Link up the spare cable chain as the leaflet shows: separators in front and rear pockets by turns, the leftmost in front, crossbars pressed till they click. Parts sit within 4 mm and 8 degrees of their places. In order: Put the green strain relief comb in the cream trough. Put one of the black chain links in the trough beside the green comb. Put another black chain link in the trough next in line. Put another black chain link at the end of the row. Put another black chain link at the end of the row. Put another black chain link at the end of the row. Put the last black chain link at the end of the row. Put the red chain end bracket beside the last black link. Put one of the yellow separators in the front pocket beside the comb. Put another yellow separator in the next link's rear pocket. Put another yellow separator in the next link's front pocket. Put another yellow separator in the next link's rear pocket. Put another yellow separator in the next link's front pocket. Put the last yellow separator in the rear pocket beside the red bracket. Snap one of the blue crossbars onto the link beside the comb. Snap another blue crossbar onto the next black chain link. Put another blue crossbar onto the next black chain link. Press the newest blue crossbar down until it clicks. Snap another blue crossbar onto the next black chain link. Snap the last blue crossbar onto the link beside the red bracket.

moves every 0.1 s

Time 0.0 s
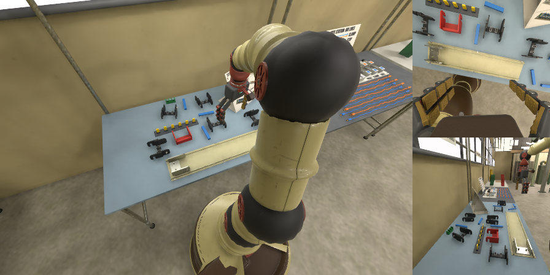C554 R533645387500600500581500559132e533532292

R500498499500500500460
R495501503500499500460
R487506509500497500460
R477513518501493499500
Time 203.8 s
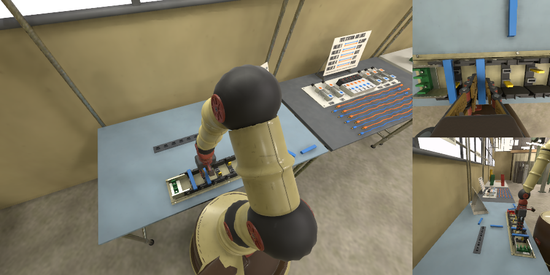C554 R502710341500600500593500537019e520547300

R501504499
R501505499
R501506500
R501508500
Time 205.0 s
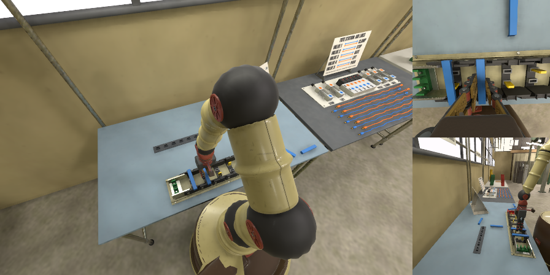C554 R502712341500600500593500537021e520547301

hold
hold
hold
R501497500
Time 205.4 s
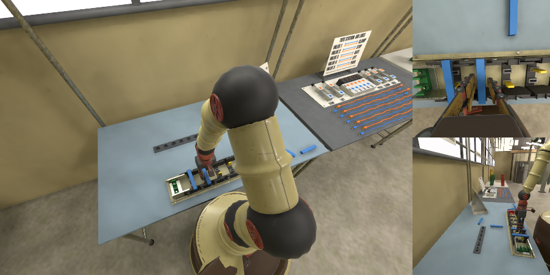C554 R502712341500600500593500537033e520547301

R501488500
R501478503500500500505
R502473520
R504476540500499500500
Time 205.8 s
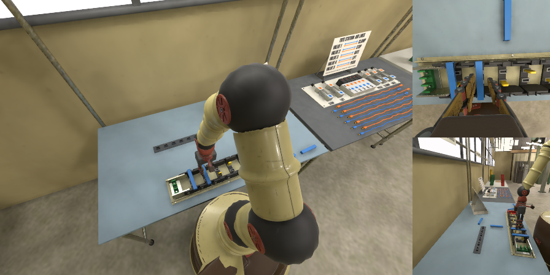C553 R502704346500600500593500537034e522544298

R506485558
R507495566500498500500
R508500568500498500500
R508502564
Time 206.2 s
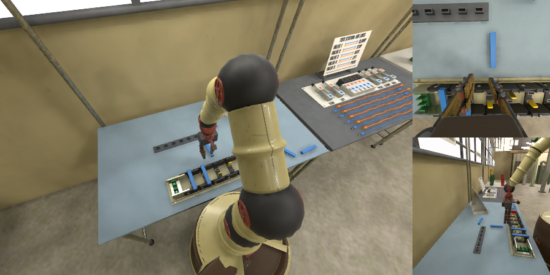C554 R504702371499600499592501539038e522548310

R507503556501499499500
R505506546
R503508532
R502509520502499500500
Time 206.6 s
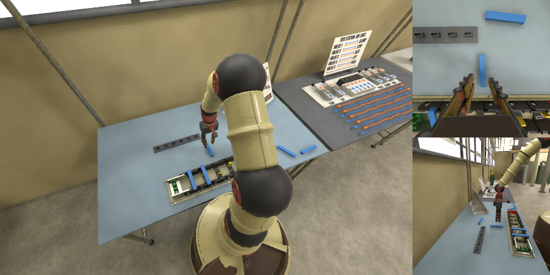C554 R506705388500600499592500540038e521554323

R501506508
hold
R500498499
hold
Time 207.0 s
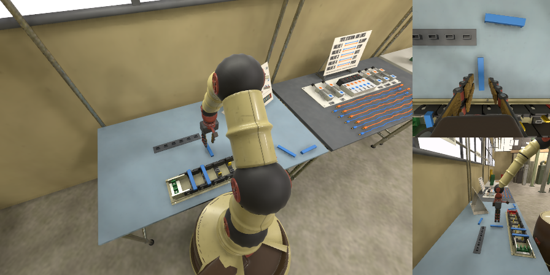C554 R506706390500600500591500540038e521555326

hold
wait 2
R499498498
hold
hold
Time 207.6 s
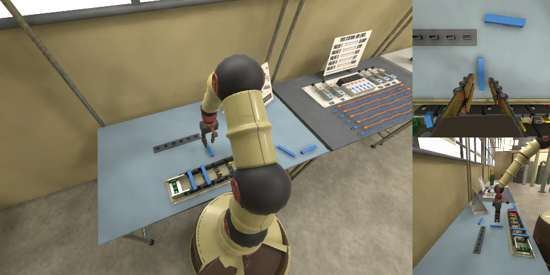C554 R506706390500600500591500540038e521555325

hold
R500509499
R500521499
R500532498
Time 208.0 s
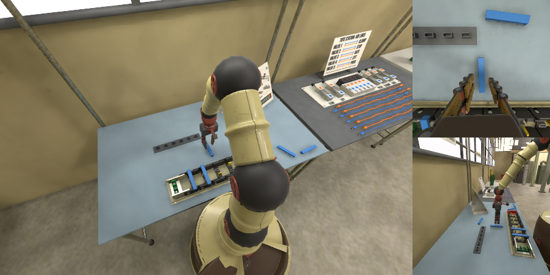C554 R506712390500600500591500540038e520558328

R500533499500500500500
R501528497
R500519498
R500508499
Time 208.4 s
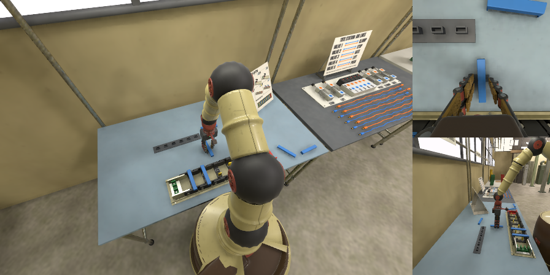C554 R506722390500600500591500540038e519565334

hold
hold
R500499499500500500473
R500499499
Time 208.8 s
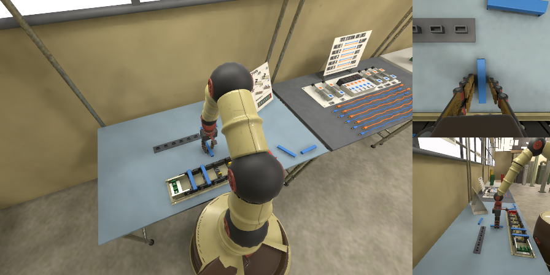C554 R506723390500600500591500540038e519565335

hold
hold
hold
hold
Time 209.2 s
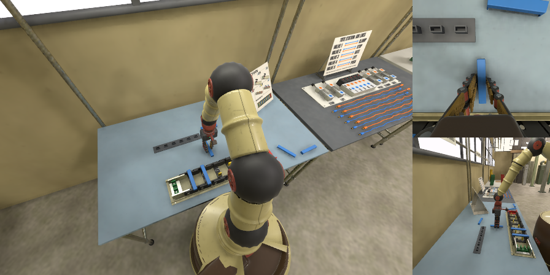C554 R506723390500600500591500540021e519565335

hold
hold
hold
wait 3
R500487498
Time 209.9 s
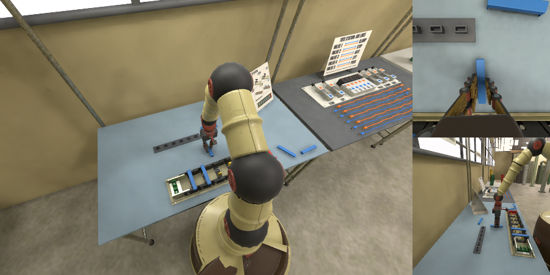C554 R506723390500600500591500540019e519565335

R501474496
R504459488
R508454476500501500500
R514459459500502500500
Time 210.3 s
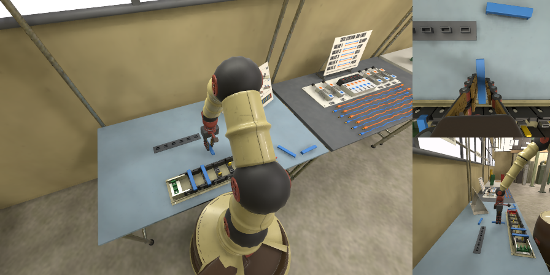C554 R508710385500600501592500540019e522556324

R518471444
R521486435499502500500
R521494436
R519501443
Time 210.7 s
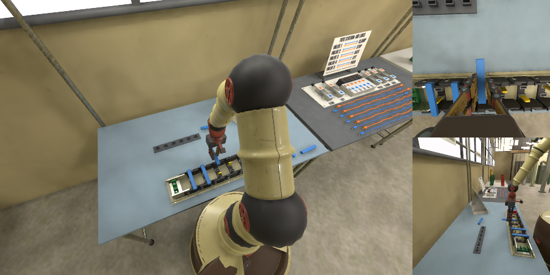C554 R514702366499600501593500538019e527546306

R516504453
R511509468499501499500
R507512481
R503509492
